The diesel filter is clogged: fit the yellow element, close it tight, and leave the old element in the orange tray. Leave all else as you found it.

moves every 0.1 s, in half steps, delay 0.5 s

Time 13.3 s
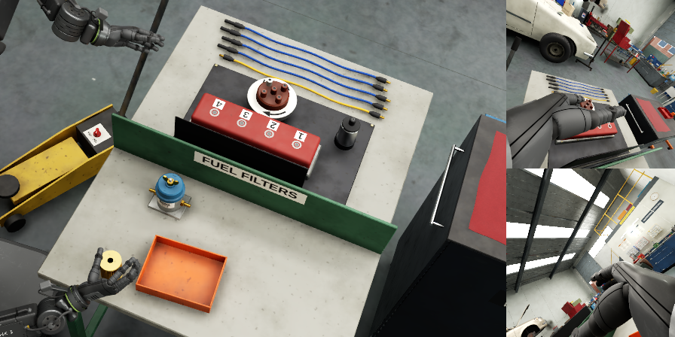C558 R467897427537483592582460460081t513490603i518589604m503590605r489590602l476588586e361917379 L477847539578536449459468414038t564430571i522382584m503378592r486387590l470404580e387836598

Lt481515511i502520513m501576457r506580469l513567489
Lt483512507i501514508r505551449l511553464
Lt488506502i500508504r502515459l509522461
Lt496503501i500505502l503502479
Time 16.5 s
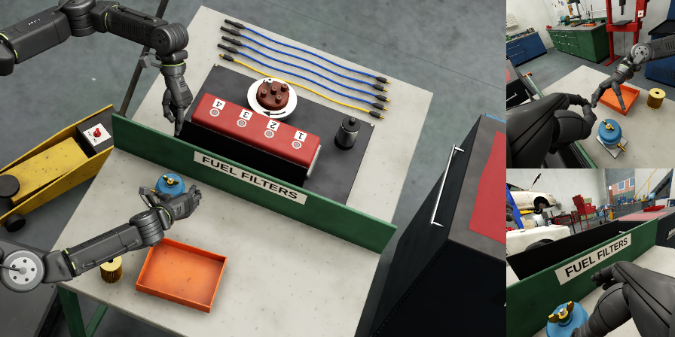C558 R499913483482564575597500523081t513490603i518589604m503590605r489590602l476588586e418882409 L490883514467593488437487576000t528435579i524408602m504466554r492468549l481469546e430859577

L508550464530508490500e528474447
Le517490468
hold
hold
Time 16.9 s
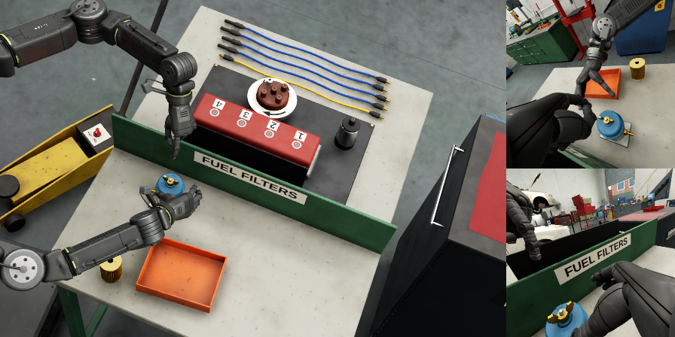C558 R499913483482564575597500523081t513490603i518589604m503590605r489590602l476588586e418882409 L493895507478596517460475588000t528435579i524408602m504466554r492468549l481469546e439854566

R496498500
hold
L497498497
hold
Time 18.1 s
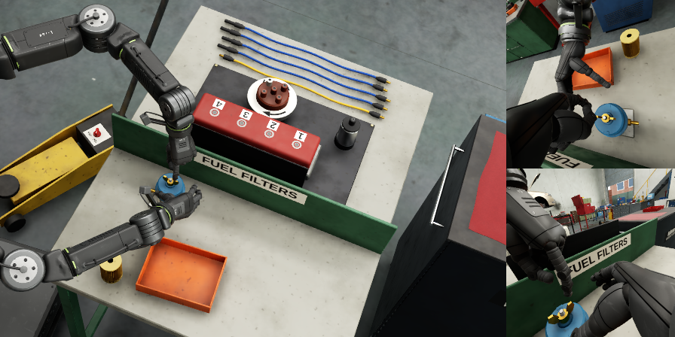C558 R499913483482564575597500523081t513490603i518589604m503590605r489590602l476588586e418881408 L495903501485593534464463585000t528435579i524408602m504466554r492468549l481469546e442851559

R479544530
R473560545
R475562552
R478554549
R484542541e499512536
R487526527
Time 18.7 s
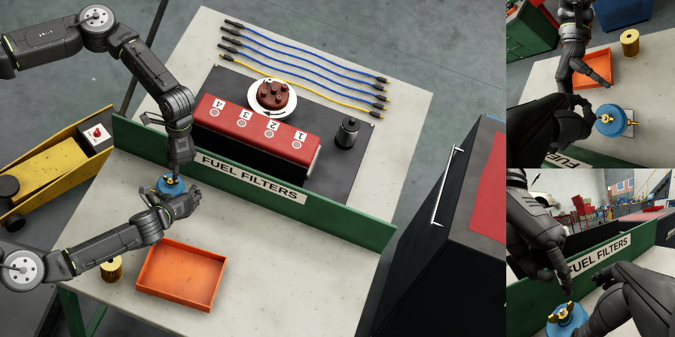C558 R498914484482564575597500523081t513490603i518589604m503590605r489590602l476588586e417883409 L495903501485593534464463585000t528435579i524408602m504466554r492468549l481469546e442851559

hold
hold
hold
hold
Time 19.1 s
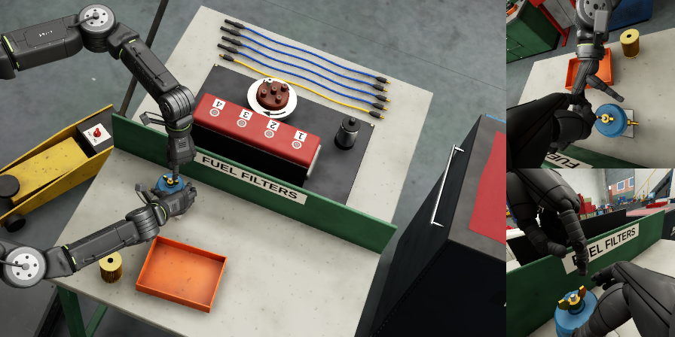C558 R495925492482563575597500523081t513490603i518589604m503590605r489590602l476588586e416887415 L495903501485593534464463586000t528435579i524408602m504466554r492468549l481469546e442851559

Rt500502501i500498501m500497500r500497500l500498501
Rt500508501i500492501m500492500r500492500l500494503
Rt500511501i500488501m500488500r500488500l500492504
Rt500506500i500493500m500489500r500490500
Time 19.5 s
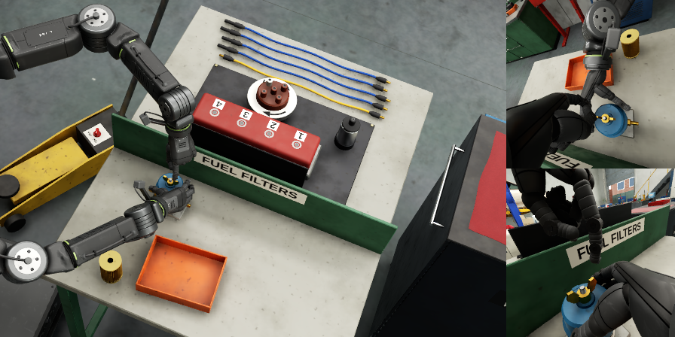C558 R494926494482564575597500523081t513490603i518589604m503590605r489590602l476588586e417887416 L495903501485593534464463585000t528435579i524408602m504466554r492468549l481469546e442851559

Rt500505500i500501500m500495500r500499500l500495502
Rt500509501i500497501m500499500r500499500l500496502
Rt501527500i500487501m500495500r500497500
Rt502542494i499478499m500490499r500494500
Rt503545491i499476499m500487499r500493501
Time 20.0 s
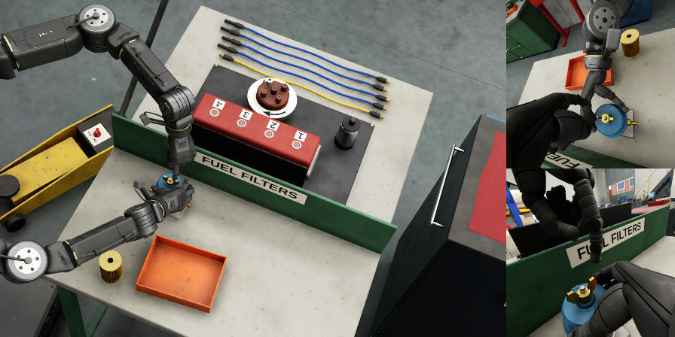C558 R494926494482564575597500523068t513498604i518579605m503579605r489580602l476580590e417887416 L495903501485593534464463586000t528435579i524408602m504466554r492468549l481469546e442851559

Ri499475499m500486499r500492501l501499500
hold
R496504499e504494506
R496508499m501486499e503496508
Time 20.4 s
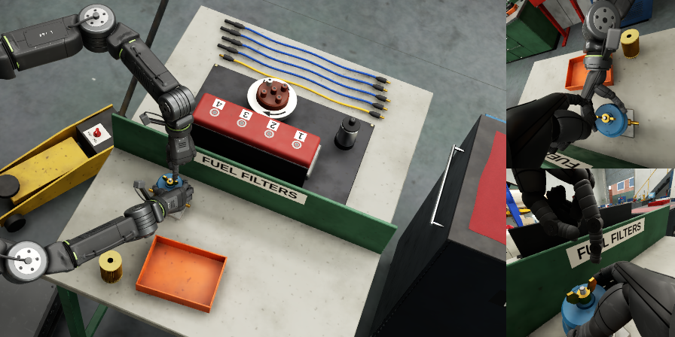C558 R494926494482564575597500523065t513502605i517579606m503579605r489580602l476577591e417887416 L495903501485593534464463585000t528435579i524408602m504466554r492468549l481469546e442851559

R496510499500500500500t502540492i500476499m501487499e501496507
Rt501538493i500477499
Rt500537493i499478499m500488499r500493500
Rt499536494i499479499
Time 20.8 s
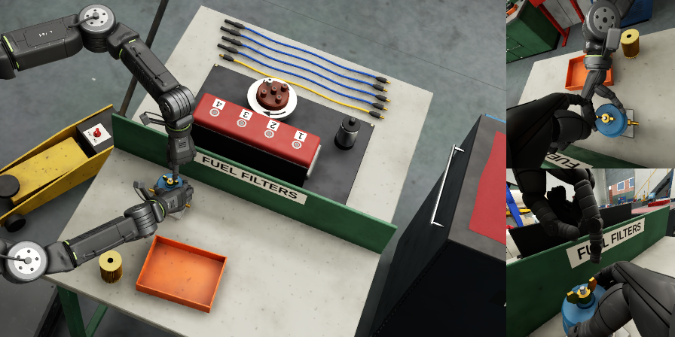C558 R494926494482564575597500523062t513503605i517578606m503579605r489580602l477575591e417887416 L495903501485593534464463585000t528435579i524408602m504466554r492468549l481469546e442851559

Rt498536494r500494500
Rt498535494i499480499m499489499r500493501
Rt498535495 L498502499
Rt497534495i499481500 L493524501
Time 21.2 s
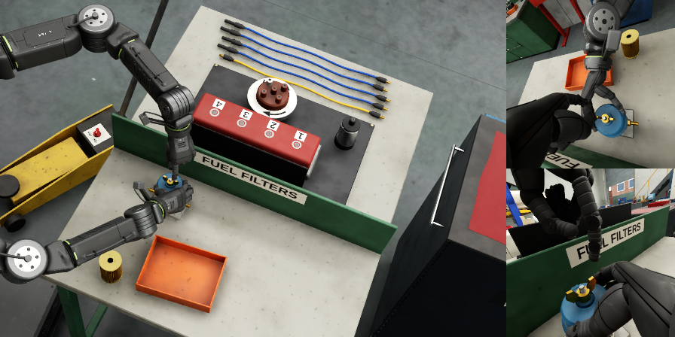C558 R494927494483564575597499523063t515503605i518578606m504579605r490580602l477576591e417886416 L495903501485593534464463585000t528435579i524408602m504466554r492468549l481469546e442851559

Rt497533496m500490500r501494500 L488550502
Rt497532496i498482500r501495500 L488564504
L493564501
Rt497538493i498479499m499488499r500493501 L504548506
Rt497537494m499489499 L513528510
Rt497536495i499480500 L518512514
Rt496534495i499481500r500494501 L516504515
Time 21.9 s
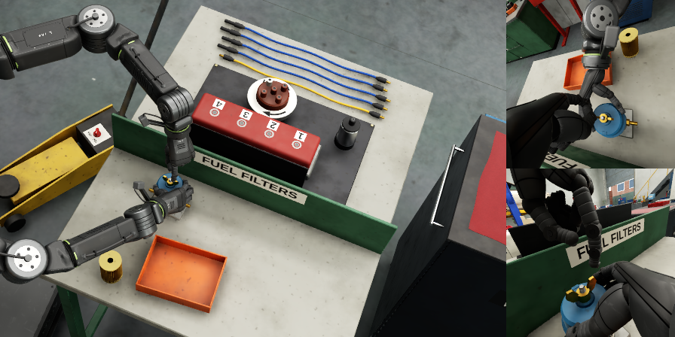C558 R494927494483564575597499523065t515501605i519579605m504579605r490580602l477576591e417886416 L494907502485593534464463585000t528435579i524408602m504466554r492468549l481469546e442853560

Rt496533496i499482500m500491500 L510500517
Rt496532496i499483500r500495500 L508500518
L504500521i498501501e500496504
L502500522e497494507
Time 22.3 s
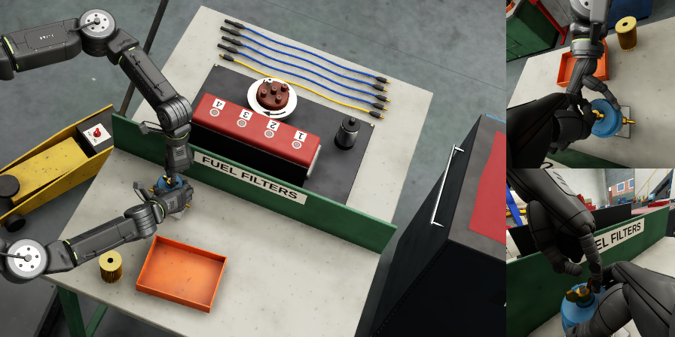C558 R494927494483564575597499523065t515501605i518578605m504579605r490580602l477576591e417886416 L495915503485593534464463585000t528435579i524408602m504466554r492468549l481469546e442856560

Rr500494501 L497498525
L494498521i497504502
L497498503i497505502
L501500486i497506503
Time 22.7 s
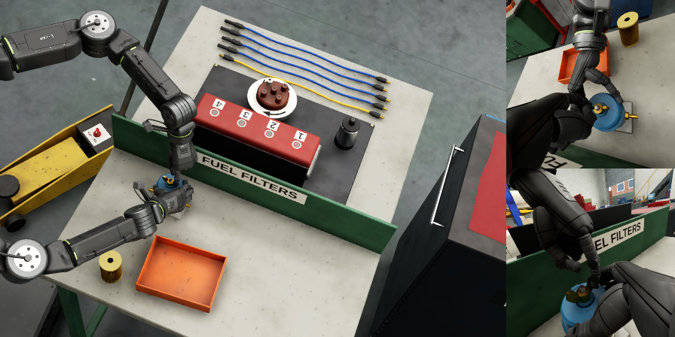C558 R494927494483564575597500523065t514501605i519579605m504579605r490580602l477576591e417886416 L497915506485593534464463586000t528435579i526405601m504466554r492468549l481469546e442856560

L504500480i498507503
Li498506502
Rt495532496r501495500 Li500503501
Li501499499
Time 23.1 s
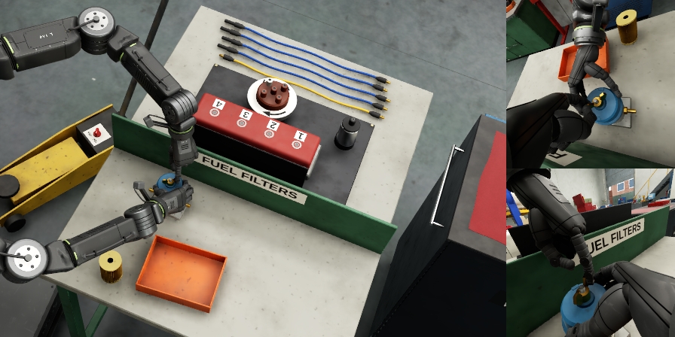C558 R494927494483563575597500523065t514501605i519579605m504579605r490580602l477576591e417886416 L496915508485593533464463586000t528435579i525403600m504466554r492468549l481469546e441856562

Li502497499
hold
hold
hold
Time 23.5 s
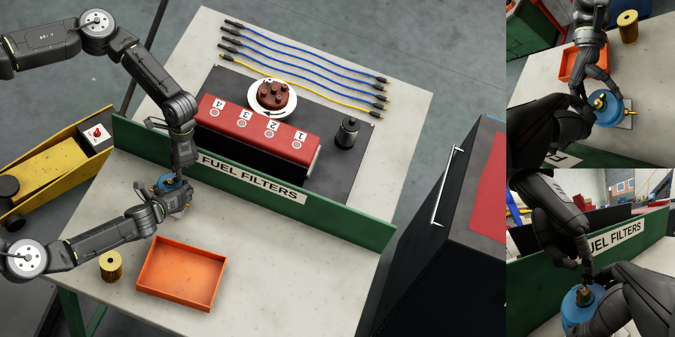C558 R494927494483563575597500523065t514501605i519579605m504579605r490580602l477576591e417886416 L497915506485593534464463586000t528435579i522410603m504466554r492468549l481469546e442856561

hold
L500500500
hold
hold
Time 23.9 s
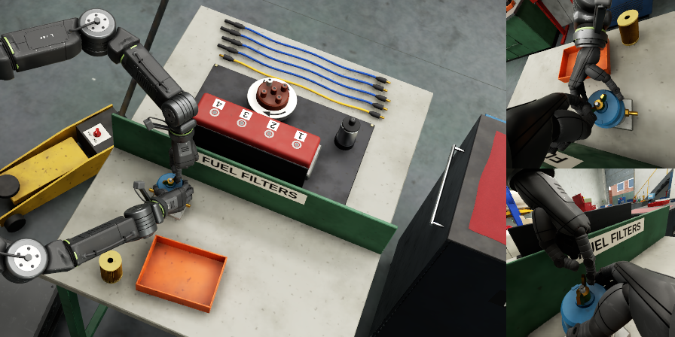C558 R494927494483563575597500523065t514501605i519579605m504579605r491580602l477576591e417886416 L497915506485593534464463586000t528435579i524407602m504466554r492468549l481469546e442856560

hold
L500496517
L496494533
L482494540
L466494536i500501500
L451496519i499504501
Rt494532496r500494501 L445498502502500501500i500506502
L449498477
L460498460
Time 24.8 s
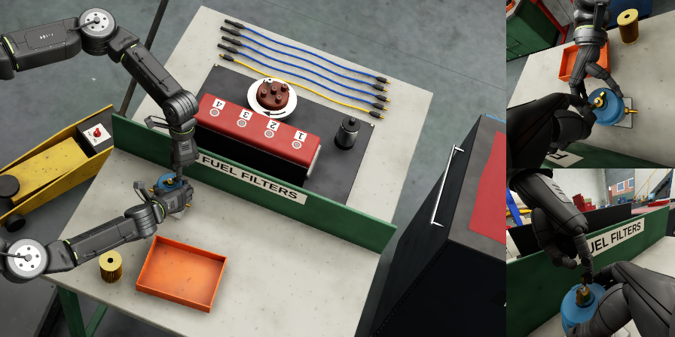C558 R494927494483563575597500523065t514501605i519579605m505579605r491580602l477576591e417886416 L497915509485593534464463586000t528435579i525405601m504466554r492468549l481469546e440856563

L480498447i502503501e514494475
L499498444i503501501e524494462
L522498451i503500500e527496455
L539500462e529502449
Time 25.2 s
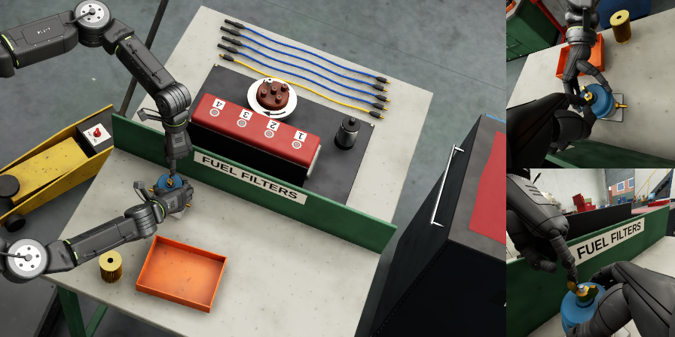C558 R494927494483564575597500523065t514501605i519579605m505579605r491580602l477576591e417886416 L490914512485593534463463585000t528435579i522407602m504466554r492468549l481469546e437855569

L550500483i502495498e524504456
L552500504i501493498
L545500527i501493498
L532498543i500494498
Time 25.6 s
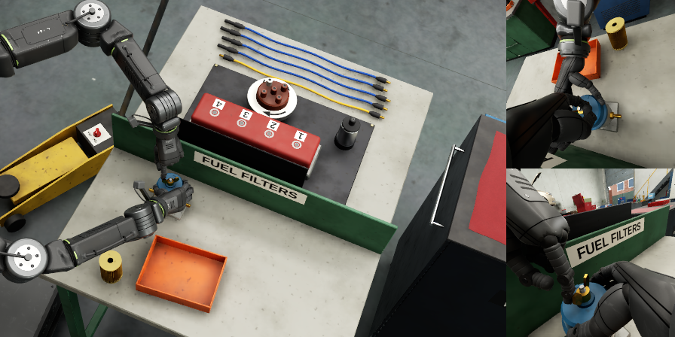C558 R494927494483564575597500523065t514501605i519579605m504579605r491580602l477576591e417886416 L488914505485593534463462585000t528435579i523413604m504466554r492468549l481469546e440855564

L512498552i499496498
L491498555
L468498543i496501501
Rt496533496i499482500m499490499 L453498531i496504502
